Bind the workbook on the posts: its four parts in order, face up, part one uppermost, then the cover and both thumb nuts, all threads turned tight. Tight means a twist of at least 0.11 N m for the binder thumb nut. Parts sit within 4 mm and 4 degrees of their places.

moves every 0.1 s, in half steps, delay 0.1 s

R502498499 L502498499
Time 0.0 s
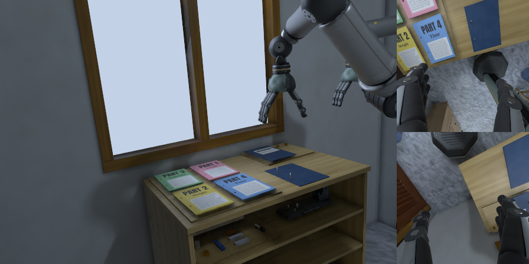C513 R666557587500600500400500491126t500425645i523574647m500574647r477574647e725478537 L570551517500600501600500509126t500576645i523426647m500426647r477426647e577471441

R502494499 L502494499
R503484497e496488501 L502484499e499486504
R503470497e498472501 L503468497e497470503
R503456497e496460501 L503456497e499458504
R503448497e493456496 L503446497e503454503
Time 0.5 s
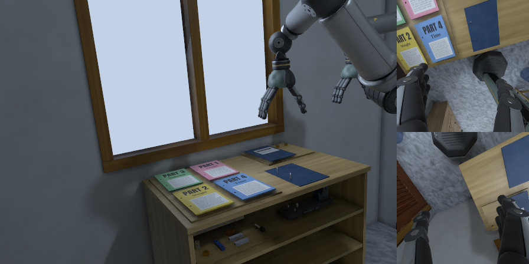C513 R666552587500600500400500491126t500425645i523574647m500574647r477574647e725475537 L570547517500600500600500509126t500576645i523426647m500426647r477426647e577468441

R502448499e493458496 L502448499e503454503
R502454499e494460498 L502454499e501458504
R502460499e496464501 L502460499e499460504
R503460497e496462501 L502460499e497460503
R503458497e496460501 L501456496e499458504
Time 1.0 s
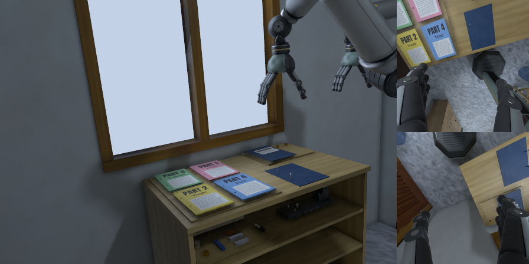C513 R666539587500600500400500491126t500425645i523574647m500574647r477574647e725463536 L570534517500600500600500509126t500576645i523426647m500426647r477426647e578456441

R503456497e496460501 L503456497e499458504
R503456497e496460501 L503456497e499458504
R502458499e496462501 L502458499e497460503
R502464499e497464503 L502462499e495462505
R503476497e500470506 L502474499e493468504
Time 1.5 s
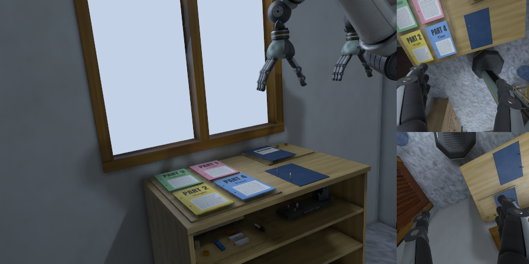C513 R666528587500600500400500491126t500425645i523574647m500574647r477574647e725452536 L570523517500600501600500509126t500576645i523426647m500426647r477426647e578445441

R503488497
hold
hold
hold
hold
hold
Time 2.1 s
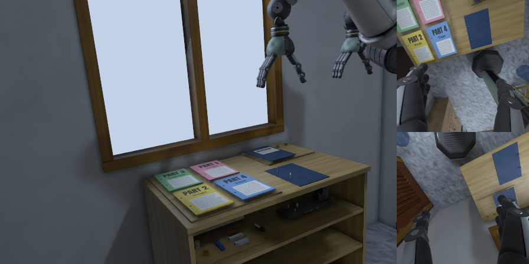C513 R666526587500600500400500491126t500425645i523574647m500574647r477574647e725448537 L570521517500600500600500509126t500576645i523426647m500426647r477426647e577441441

Rt500494497i500506497m500506497r500506497
Rt500485491i500516492m500516492r500516492
Rt500477484i500524486m500524486r500524486
Rt500477482i500523484m500523484r500523484
Rt500484486
hold
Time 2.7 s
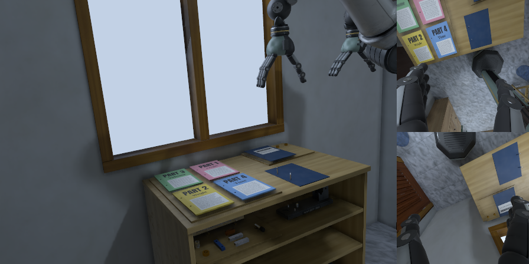C513 R666526587500600500400500491126t500407633i523595635m500595635r477595635e725448537 L570521517500600500600500509126t500576645i523426647m500426647r477426647e577441441

hold
hold
hold
B501504504
B503510510
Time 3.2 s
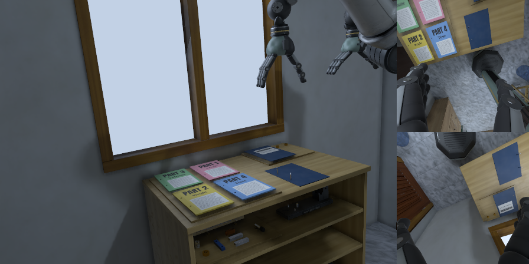C513 R666526587500600500400500491126t500398625i523601629m500601629r477601629e725448537 L570521517500600500600500509126t500576645i523426647m500426647r477426647e577441441

R499500498 B505517517
B506524524
B507531530
B509537536
B510542542
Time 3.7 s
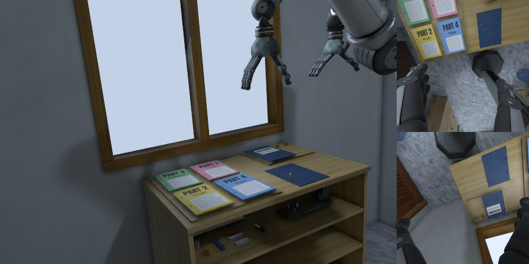C513 R642526586500600500402500483126t500398625i523601629m500601629r477601629e708448541 L553521508499600500598500518126t500576645i523426647m500426647r477426647e568441434

B510546547
B511550551
B512554555
B513558558
B513562562
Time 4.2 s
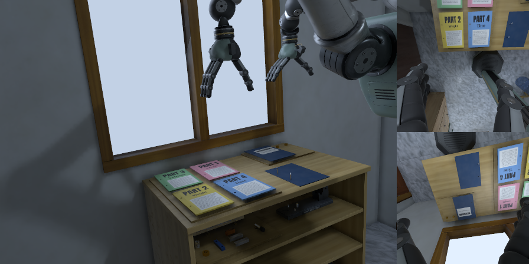C513 R590526576500600500407500464126t500398625i523601629m500601629r477601629e666448544 L517521482500600500593500536126t500576645i523426647m500426647r477426647e547441414

B514564563
B514565565
B514564564
B513563563
B513563563
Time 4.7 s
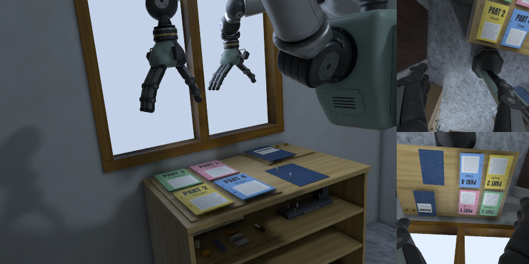C513 R528526549501600500418501443126t500398625i523601629m500601629r477601629e610448536 L479521441500600500582500557126t500576645i523426647m500426647r477426647e525441382

B513561561
B513559560
B512555556
B511551551
B511547547
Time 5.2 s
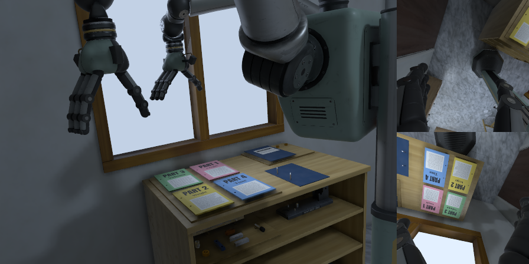C513 R478526512501600500433501426126t500398625i523601629m500601629r477601629e560447517 L454521395500600500567500574126t500576645i523426647m500426647r477426647e512441347

B510541541
B508536537
B507530530
B506523524
B505517517
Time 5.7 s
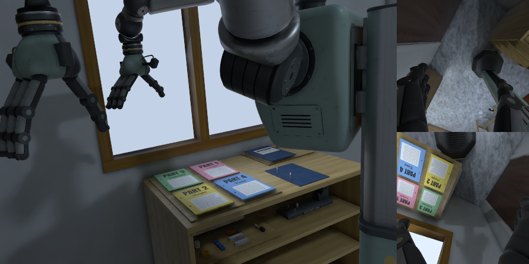C513 R451526483500600501444501417126t500398625i523601629m500601629r477601629e530447499 L444521364500600500556500583126t500576645i523426647m500426647r477426647e508441323

B503511511
hold
hold
hold
hold
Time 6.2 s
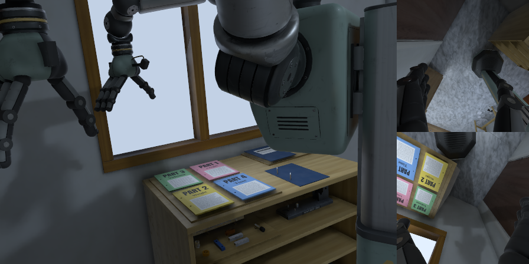C513 R447526478500600500446500416126t500398625i523601629m500601629r477601629e523447494 L443521359499600500554500584126t500576645i523426647m500426647r477426647e507440317

hold
R502502499i500499500m500499500r500499500
R514512508500502500500t500503504i500495503m500495503r500495503
R529526521500506500500t500505504
R549544533499508502500t500501500i500499500m500499500r500499500
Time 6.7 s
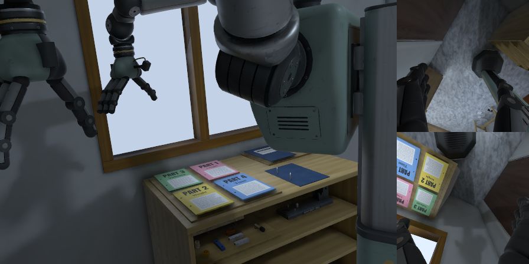C513 R449528478500600501445501417126t500398626i523597632m500597632r477597632e523448495 L443521358500600500554500584126t500576645i523426647m500426647r477426647e507441318

R563558541499510502500t500505504i500497502m500497502r500497502
R571570543500514500500t500500501i500501500m500501500r500501500
R571572541500514500500i500500501m500500501r500500501e531526582
R574572540498514499500t500501501i500501499m500501499r500501499e534528576
R575572542498514499500
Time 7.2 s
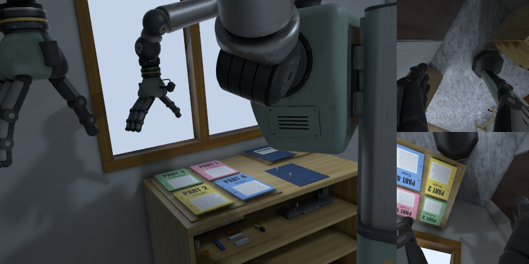C513 R465546489500600500436500423126t500401629i523596633m500596633r477596633e531453518 L443521359500600500554500584126t500576645i523426647m500426647r477426647e507441318

R575572544500514500500
R574574546500514500500
R575574544500514500500
R573572544500514500500e539536553
R573572544500514500500e540536549
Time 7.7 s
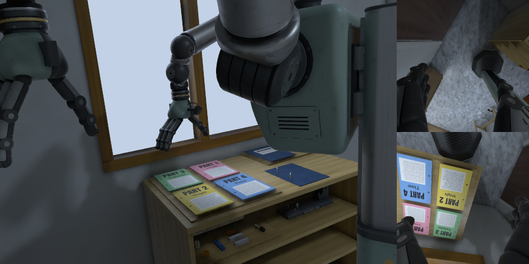C513 R485566501500600500426500433126t500403630i523595633m500595633r477595633e541463537 L443521359500600500554500584126t500576645i523426647m500426647r477426647e507441318

R571572541500512500500e542540549
R573572544500514500500e543544546
R573572544499514502500
R573574544499514502500e557568549
R573574544500514500500e564588552
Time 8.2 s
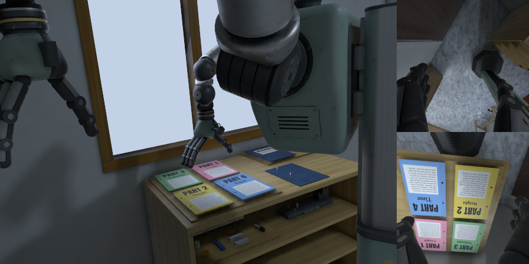C513 R504586512499600500418499443126t500403630i523595633m500595633r477595633e554474550 L443521359500600500554500584126t500576645i523426647m500426647r477426647e507441317

R575574544500514500500e571588543
R573572544500514500500e577584535
R571564543500510500500e580570525
R568554540500508500500e582560517
R555536532
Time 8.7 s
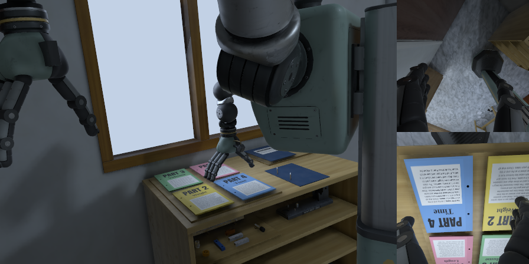C513 R525607525500600499411499453126t500403630i523595633m500595633r477595633e579499562 L443521359499600500554500584126t500576645i523426647m500426647r477426647e507441318

R538520521
R518508509
hold
hold
hold
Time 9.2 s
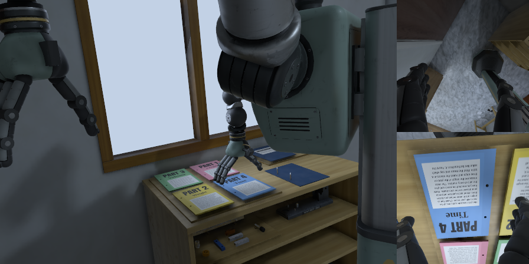C513 R530610528499600499411499454126t500403630i523595633m500595633r477595633e585501562 L443521359499600500554500584126t500576645i523426647m500426647r477426647e507441318

hold
hold
R502498499
R504498499
hold
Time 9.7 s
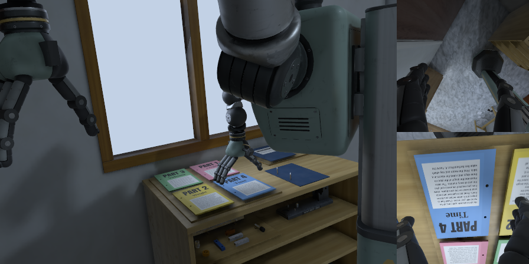C513 R530610528500600499411499454126t500403630i523595633m500595633r477595633e585501562 L443521359499600500554500584126t500576645i523426647m500426647r477426647e507441318

R502498501
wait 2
R507512498t500504503i500496502m500496502r500496502
R511524497500502500500t500505504i500495503m500495503r500495503
R513532498t500505504i500495504m500495504r500495504
R508534500502502501500t500504504i500495504m500495504r500495504
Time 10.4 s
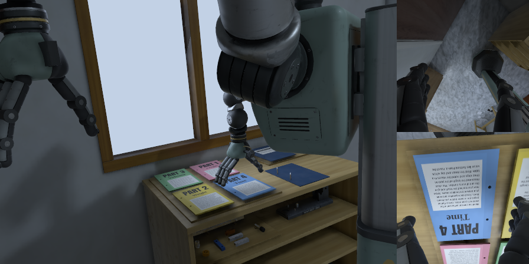C513 R532612528500600499411499454126t500405631i523593634m500593634r477593634e585503562 L443521359499600500554500584126t500576645i523426647m500426647r477426647e507441318

R506530500t500504503i500494504m500494504r500494504
R502520499t500505504i500493505m500493505r500493505
Rt500506504i500494504m500494504r500494504
Rt500505504i500495504m500495504r500495504
Rt500505504i500494504m500494504r500494504
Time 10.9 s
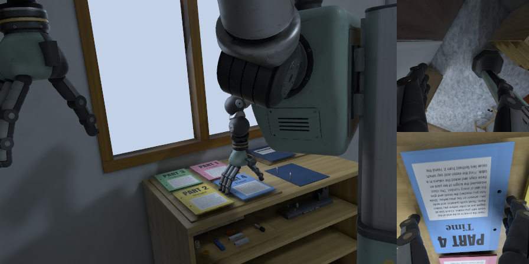C513 R532619528500600500411500455126t500411636i523585640m500585640r477585640e584506562 L443521359499600500554500584126t500576645i523426647m500426647r477426647e507441318

Rt500505504i500494504m500494504r500494504
R502500501t500508505i500493504m500493504r500492504
Rt500505502i500497501m500497501r500497501
Rt500508504i500496501m500496501r500497501
Rt500511505i500495502m500495502r500495502
Rt500512506i500494503m500494503r500494503
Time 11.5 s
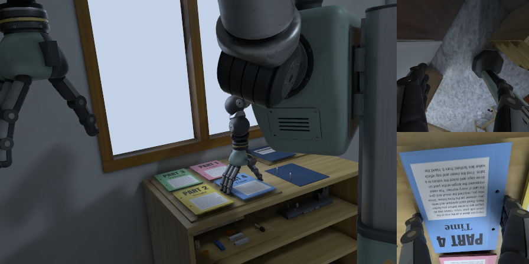C513 R532619528499600500411499455126t500415640i523579644m500579644r477580644e584506562 L443521359499600500554500584126t500576645i523426647m500426647r477426647e507441318

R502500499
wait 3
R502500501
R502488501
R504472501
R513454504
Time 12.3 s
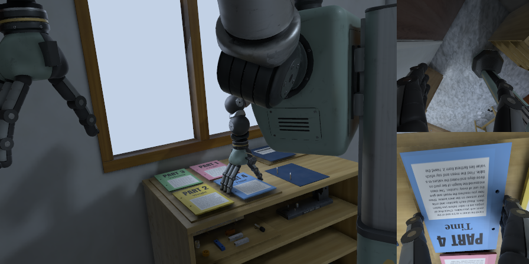C513 R533617528500600500411500455126t500416640i523579644m500579644r477579644e585506562 L443521359500600500554500584126t500576645i523426647m500426647r477426647e507441318

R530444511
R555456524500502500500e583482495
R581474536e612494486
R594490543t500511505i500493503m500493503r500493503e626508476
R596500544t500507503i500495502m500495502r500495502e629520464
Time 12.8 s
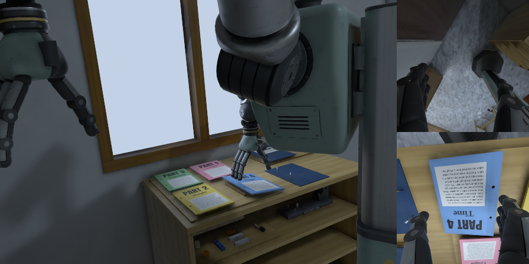C513 R546607534499600500410499456126t500424644i523575646m500575646r477575646e603502561 L443521359499600500554500584126t500576645i523426647m500426647r477426647e507441318

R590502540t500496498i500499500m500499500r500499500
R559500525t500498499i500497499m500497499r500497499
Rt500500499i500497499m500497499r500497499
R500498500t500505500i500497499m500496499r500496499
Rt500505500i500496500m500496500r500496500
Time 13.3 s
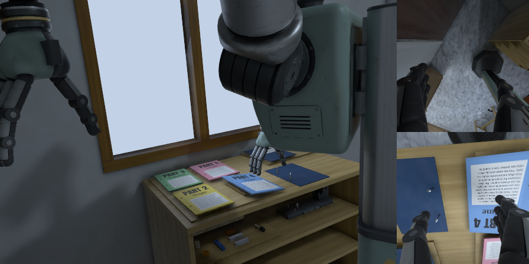C513 R561607541499600500410499456125t500426645i523569647m500569647r477569647e627506553 L444520359499600500554500584126t500576645i523426647m500426647r477426647e507441318

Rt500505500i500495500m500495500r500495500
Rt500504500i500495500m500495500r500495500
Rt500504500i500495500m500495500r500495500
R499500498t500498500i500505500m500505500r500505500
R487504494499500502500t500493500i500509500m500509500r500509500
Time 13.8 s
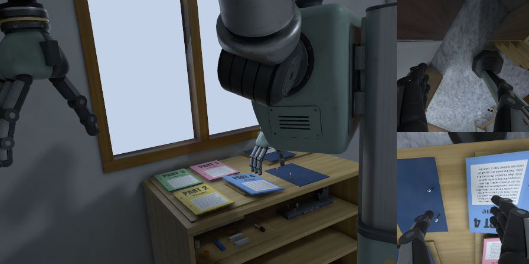C513 R561607541500600500410500456111t500433645i523562647m500562647r477562647e627506553 L444520359499600500554500584126t500576645i523426647m500426647r477426647e507441318

R476506489498500506500t500491500i500510500m500510500r500510500
R467508484496500507500t500491498i500512497m500512497r500512497
R464508481496500507500t500489495i500512495m500512495r500512495
R464510481496500507500t500488493i500512493m500513493r500513493
R464510481495500509500t500487491i500512492m500512492r500512492
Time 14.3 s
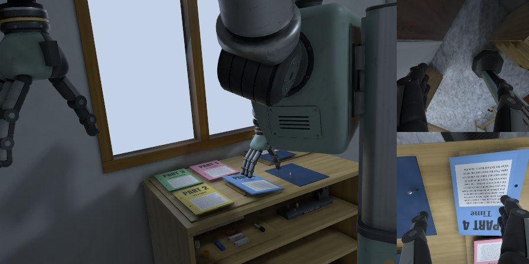C513 R553609538495600497410494456126t500420643i523580644m500579644r477579644e622505555 L443521359499600500554500584126t500576645i523426647m500426647r477426647e507441318

R462510481495500509500t500489492i500510493m500510493r500509493
R462508481498500508500
R470506483498500508500
R479504488i500501499m500501499
R490502493499500504500
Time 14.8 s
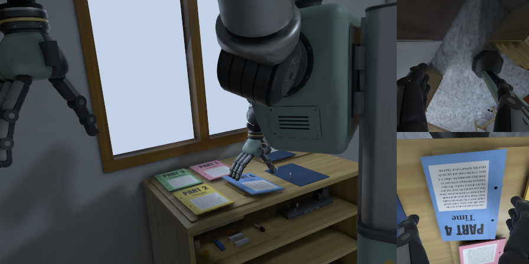C513 R543612533488599494411487456126t500408634i523591636m500591636r477590636e614506558 L443521359499600500554500584126t500576645i523426647m500426647r477426647e507441318

hold
hold
R502502499i500499500r500501499
R501516498t500504503i500496503m500496503r500498502
R498530499t500505504i500495504m500495504r500497503
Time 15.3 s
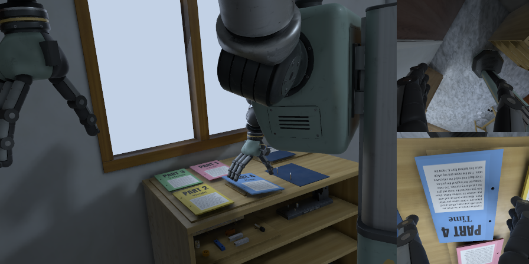C513 R543613533487599494411486456126t500408634i523590636m500591636r477591635e613506559 L443521359499600500554500584126t500576645i523426647m500426647r477426647e507441318

R496532499t500505504i500496503m500495504
R499522498t500505504i500495504m500495504r500495504
R501512498t500506504i500495503m500494504r500495504
Rt500507505i500495504m500494504r500494504
Rt500508505i500494503m500493504r500494504
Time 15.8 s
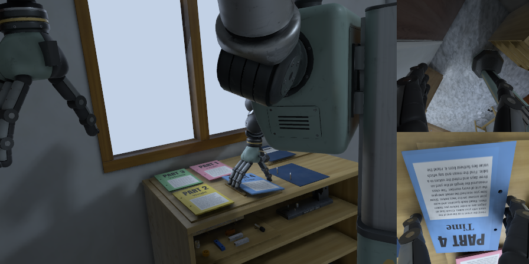C513 R542619532488599494411486456126t500413638i523583641m500583641r477585640e610508560 L443521359499600500554500584126t500576645i523426647m500426647r477426647e507441318

Rt500509505i500495503m500499501r500493504
Ri500494503r500494503
Rt500505503i500500501r500497502
Rt500508504i500499500m500495502r500498501
Rt500511505i500497501m500493502r500496501
Rt500514507i500495502m500493503r500495502
Rr500495502
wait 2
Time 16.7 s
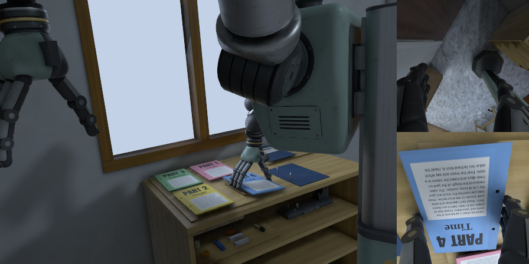C513 R542619533488599495411487456126t500415640i523579644m500579644r477579644e609507560 L443521359499600500554500584126t500576645i523426647m500426647r477426647e507441318

R501488498
R502472499
R510452503500502500500
R524442509501502496500
R552456521501500496500t500506502i500497501m500496502r500496502
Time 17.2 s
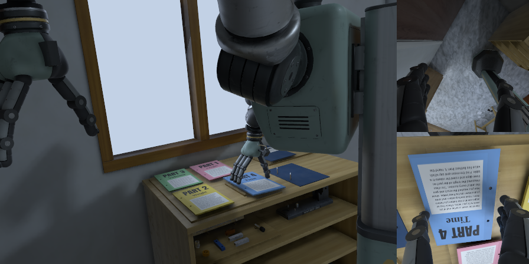C513 R543611533488599495411487457126t500426645i523576645m500575646r477576645e613506559 L443521359499600500554500584126t500576645i523426647m500426647r477426647e507441318

R579478535503500497500t500506502i500495502m500495502r500495502
R576492534t500497499i500499501m500496500r500495501
R541498518501500498500t500498498i500497501m500496500r500495500
Rt500500498i500495500m500497499r500496500
Rm500496500r500496500
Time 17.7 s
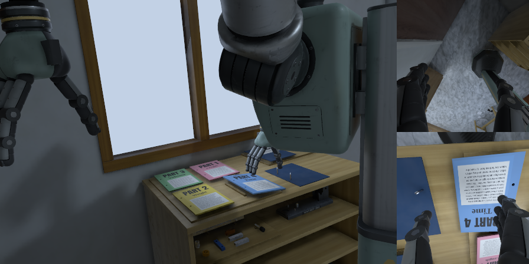C513 R558607539490599495411489457123t500428646i523572647m500569647r477568647e631506551 L444520359499600500554500584126t500576645i523426647m500426647r477426647e507441318

R501498498500500500500t500503499i500496500m500496500r500496500
R502498499t500503500i500495500m500496500r500496500
Rt500504500i500495500m500496500r500496500
Rt500504500i500496500m500496500r500496500
Ri500496500m500496500r500496500
